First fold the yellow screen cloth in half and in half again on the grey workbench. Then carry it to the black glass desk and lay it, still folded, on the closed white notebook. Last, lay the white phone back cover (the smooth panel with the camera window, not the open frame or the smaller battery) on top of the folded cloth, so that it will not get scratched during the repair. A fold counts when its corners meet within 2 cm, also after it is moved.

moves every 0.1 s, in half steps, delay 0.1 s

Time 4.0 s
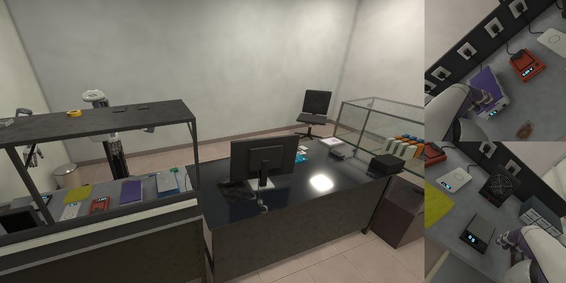C527 R183685546500600500532500405096t515488623i521606624m504606625r487607622l472604602e114623625 L314678568500600500468500595096t515512623i521394624m504394625r487393622l472396602e358664646

hold
Lm500502500
Li498500500m500519499r500511501l500502501
Li496500500m500544485r500542494l502524507
Li495500500m501555462r502563467l506554496
Lm502541456r503551448l507561468
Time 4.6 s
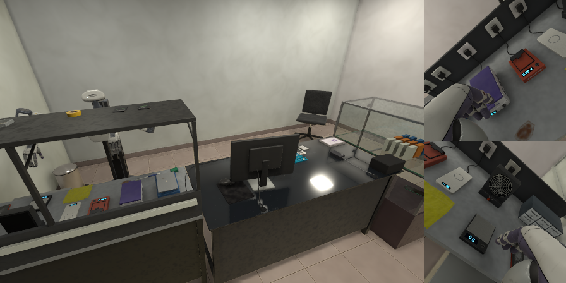C527 R183685546500600500532500405096t515488623i521606624m504606625r487607622l472604602e114623625 L314678568500600500468500595086t515512623i518395624m504428617r487423620l473411608e358664646

Li498500500m502517469r502523457l505538455
Ll501510466
Lm500501494l500499484
Lm500500496r500500498
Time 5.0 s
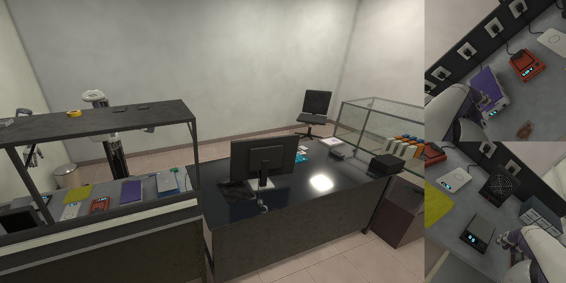C527 R183685546500600500532500405096t515488623i521606624m504606625r487607622l472604602e114623625 L314678568500600500468500595072t515512623i515395624m506456578r490461571l478461564e358664646

Rm500498500 Lr500499496l501500496
Ri498500500m500481499r500489501l500498501 Lr500500498
Ri496500500m500456485r500458494l502476507 Lr500500498
Ri495500500m502445462r502437467l506446496 Lr500500499
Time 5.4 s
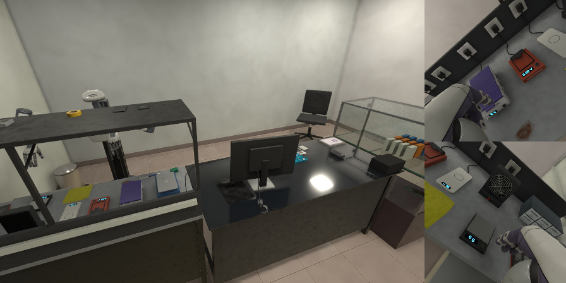C527 R183685546500600500532500405096t515488623i520606624m504594625r487599622l472602603e114623625 L314678568500600500468500595072t515512623i515394624m506456575r490460568l479461560e358664646

Rm502459456r503450448l507439468
Ri498500500m502483469r502477457l505462455
Rl501489465
Rm500499494l500500486
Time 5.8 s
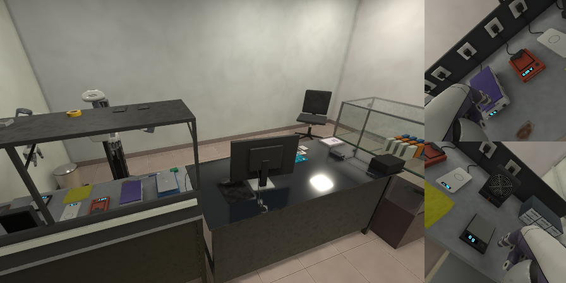C527 R183685546500600500532500405072t515488623i516605624m506544579r490540572l479538570e114623625 L314678568500600500468500595072t515512623i515394624m506456575r490460567l479461559e358664646

Rt500501500i500499500m500500496r500501495l500501494 Lt500499500i500501500
Rt500512501i500489501 L489512491499502501500t500488501i500511501
Rt500514501i500488501 L472528477499504504500t500488501i500512501
Rt500515501i500485501 L454548464500506506500t500485501i500515501
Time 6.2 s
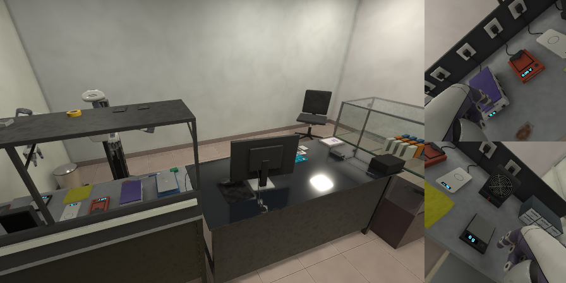C527 R183685546500600500532500405061t515495624i516598625m506544575r490540567l478539560e114623625 L312679567499600499468500595061t515505624i515402625m506456575r490460567l479461559e358664646

Rt500513500i500486500 L441558454499508507500t500487500i500514500
Rt500513500i500487500 L434568450497508508500t500487500i500513500
Rt500507500i500493500 L431568447497508508500t500488500i500511500
Rt500513499i500489499m500500498r500500499l501500498 L431568447498508510500t500487499i500511499m500500498r500499498l500500499
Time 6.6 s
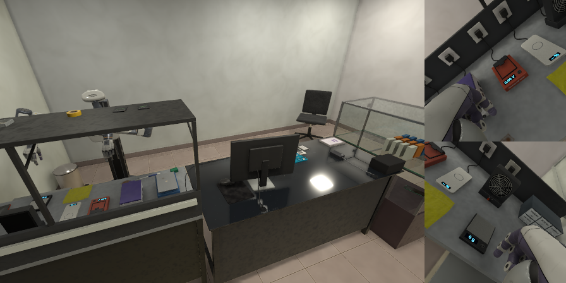C527 R183685546500600500532500405036t515512624i516581625m506544575r490540566l478539560e114623625 L301691558494600499473500596037t515489624i515419625m506456575r490460567l479461559e353670640

Rt500503500i500496500m500500499l501500499 L431568447498510510500t500497500i500503500m500500499r500499499l500500501
Rt500502500 L431570447496510510500t500502500i500501500l500500501e456534470
Rt501509499i501489499 L433570448496508510500t501488498i501514498m500500499r500500499l500500499e455532471
Rt501523495i502476494m500500497r500500497l500500498 L435566451496508510500t500499500i500501500m500500501r500501500l501500500
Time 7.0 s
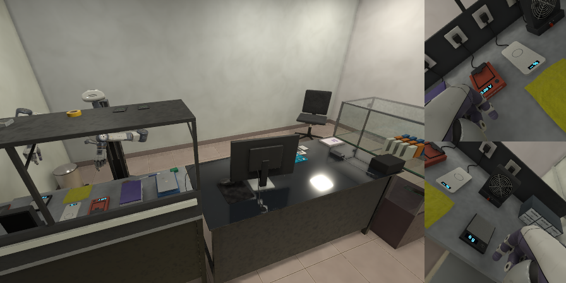C527 R183685546500600500532500405028t515517624i516575625m506544574r490540566l479539559e114623625 L287704547488599498480499598028t515484624i515425625m506456574r490460566l479461560e344678633

Rt499499500i499503500m500500501r500500501l500500501 L441560454497508508500i499496500l501500500
Rt499491501r500500501l500500501 L449552460497506506500t499506501i499491501r500500501l500500501
Rm500500502 L461540469497504506500
Rt500494501 L475524480
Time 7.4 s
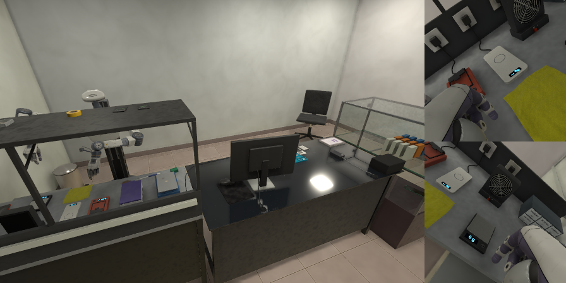C527 R183685546500600500532500405023t515521624i515574625m506544574r490540566l479539559e114623625 L276716538483598498484500599026t515482624i515425625m506456574r490460566l479461560e334683627

L489510491
hold
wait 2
L500500500500502500500
R496500499
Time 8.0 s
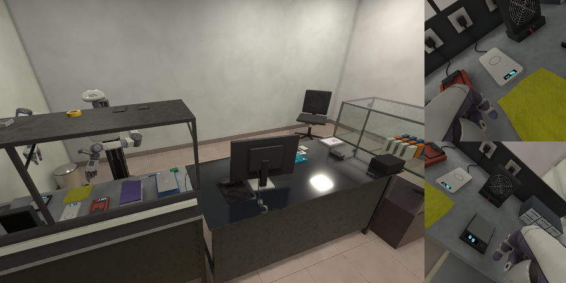C527 R183685546500600500532500405028t515517625i515576625m506544574r490540566l479539559e114623625 L274718537481598497485500599027t515482624i515424625m506456574r490460566l479461560e331685626

R486500494499504499500
R470502487499508496500
R456504481497512491500
R445510478497514489500
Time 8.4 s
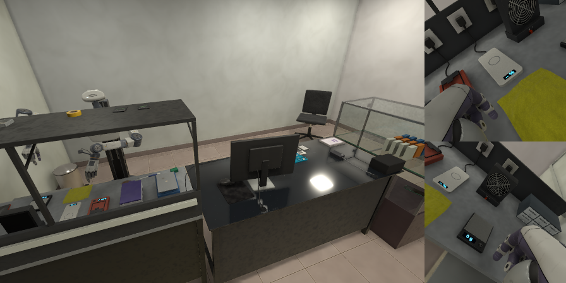C527 R180685545501600499530499405028t515517625i515576625m506544574r490540566l479539559e113625626 L274718537481598497486500599027t515482624i515424625m506456574r490460566l479461560e331685626

R439518475497516489500e466570517
R438528471499516487500e467584512
R442540470500514486500e472596508
R455554468503512483500e480610497
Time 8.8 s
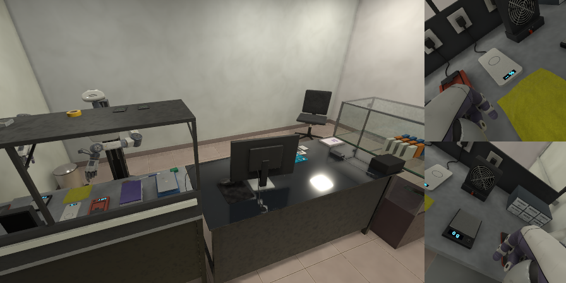C527 R169688540509600497520496402028t515517625i515576625m506544574r490540566l479539559e106638629 L274718537481598497486500599027t515482624i515424625m506456574r490460566l479461560e331685626

R475566469506510483500e489614489
R497576466507506485500e503618475 Le501500501
R524580465506502486500e519618462
R557580461507494487500e536618445
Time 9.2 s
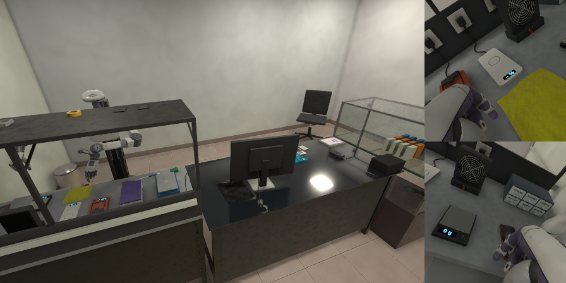C527 R164700534520598500513497401028t515517625i515576625m506544574r490540566l479539559e104660627 L273718537481598497486500599027t515482624i515424625m506456574r490460566l479461560e331685626

R585578461507490490500e552606433
R608564461506484494500e563590427
R623548466503480497500e573572423
R632534471500478500500e580554422
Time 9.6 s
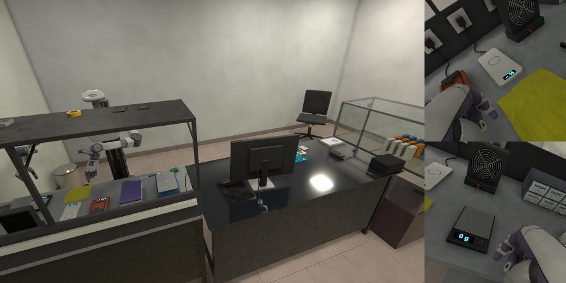C527 R179715527527596506519501402028t515517625i515576625m506544574r490540566l479539560e113681615 L273718537481598497486500599027t515482624i515424625m506456574r490460566l479461560e331685626

R636520476500476503500e581534423
R633510481497476506500e583522427
R620500486496478507500e577510436
R609494491494480508500e573506446
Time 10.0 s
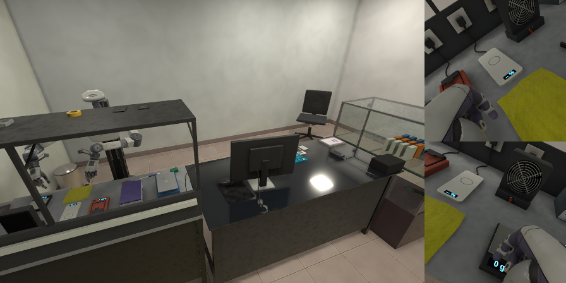C527 R205720522525596511534502406028t515517625i515576625m506544574r490540566l479539560e129689600 L274718537481598497486500599027t515482624i515424625m506456574r490460566l479461560e331685626

R588490495494482508500e560496455
R568490498494486506500e547496468
R545492498496492504500e533498479
R524496499497496503500e517498489
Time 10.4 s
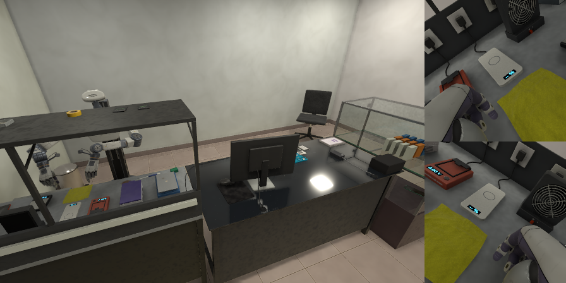C527 R223718521518598510546501411028t515517625i515576625m506544574r490540566l479539560e141689591 L274718537481598497486500599027t515482624i515424625m506456574r490460566l479461560e331685626

R508498500
hold
hold
R513518493500498500500 L496516487500498500500
